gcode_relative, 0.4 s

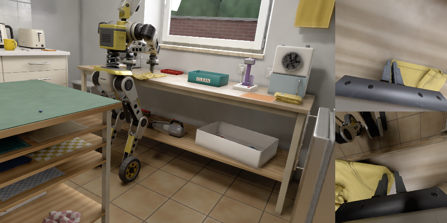R 319 193 795, 4 2 -100, -6 100 2, 19. L 563 125 799, 0 0 -100, 6 -100 0, 4. Base. Camera -1353 -1382 1121, 80 54 -28, 58 -81 8

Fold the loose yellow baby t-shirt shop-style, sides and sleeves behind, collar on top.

T1 G91 G1 X0.0 Y0.0 Z0.0 A0.2 B-0.1 C0.0 S11.9
T2 G91 G1 X0.0 Y0.0 Z0.0 A0.0 B0.0 C0.0 S6.7
